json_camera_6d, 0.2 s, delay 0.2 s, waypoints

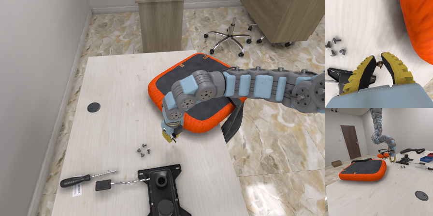R 43 134 917, 2 62 78, 79 -49 37, 16. Base. Camera 854, -2 -63 -78
{"arm": {"position": [0.043, 0.134, 0.917], "rotation": [-0.613, -0.611, 0.500, 0.790, -0.487, 0.374], "gripper": 0.016}, "base": [0.000, 0.000, 0.000]}

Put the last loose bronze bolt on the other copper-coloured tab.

{"arm": {"position": [0.043, 0.095, 0.884], "rotation": [-0.486, -0.698, 0.526, 0.873, -0.355, 0.335], "gripper": 0.011}, "base": [0.000, 0.000, 0.000]}
